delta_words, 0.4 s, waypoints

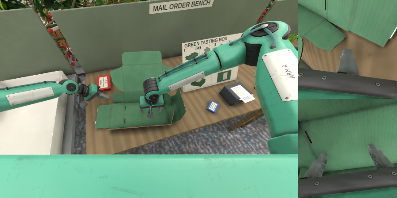R 14 593 336, 0 100 9, -100 1 -9, 90. L -261 600 430, 60 76 25, -77 63 -7, 0. Base. Head 0 55. Camera 637, 0 82 57, 100 0 0

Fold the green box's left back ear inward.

R down 36 near 1 tipaway 0 L right 36 down 11 away 39 tipaway 0 B500500500
